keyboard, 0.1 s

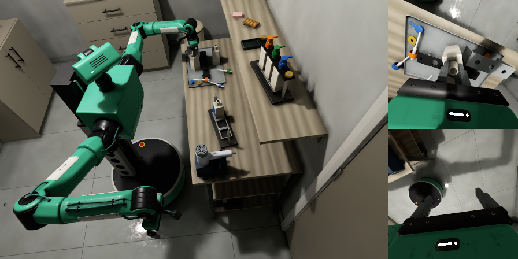R -221 919 235, 0 100 0, -11 0 -99, 110. L -117 1107 1386, -1 100 0, -27 0 96, 23. Base. Camera 1250, -8 82 56, 99 10 0

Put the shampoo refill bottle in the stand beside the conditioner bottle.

L> r8 l1 x6
